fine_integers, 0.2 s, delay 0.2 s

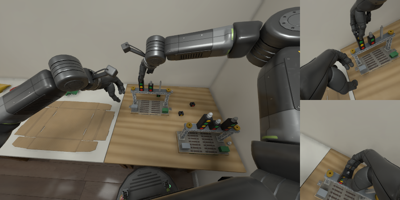R 553 -60 244, 4 27 -96, 97 -23 -2, 21, tips 15 28 125, 24 64 125, 6 64 126, -10 43 56, -22 42 51. L 445 55 238, -8 -25 -97, -97 26 2, 36, tips 15 -21 124, 24 -72 126, 7 -72 125, -10 -40 66, -21 -39 60. Base. Head -11 46. Camera 106 -15 584, 63 -13 -76, -19 -98 1
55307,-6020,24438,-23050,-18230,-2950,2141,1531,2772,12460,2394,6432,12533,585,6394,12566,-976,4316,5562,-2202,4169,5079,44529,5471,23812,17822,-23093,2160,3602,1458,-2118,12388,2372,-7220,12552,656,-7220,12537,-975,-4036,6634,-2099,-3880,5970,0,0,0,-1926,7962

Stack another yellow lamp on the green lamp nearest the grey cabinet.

55281,-6074,23779,-23049,-18233,-2949,0,1533,4072,12161,2296,5831,12433,585,5795,12365,-990,4254,5575,-2169,4170,5077,44537,5490,23820,17824,-23097,2158,3621,1465,-2113,12389,2367,-7281,12553,648,-7286,12544,-981,-3973,6610,-2159,-3866,5961,-7,0,2,-1922,7962
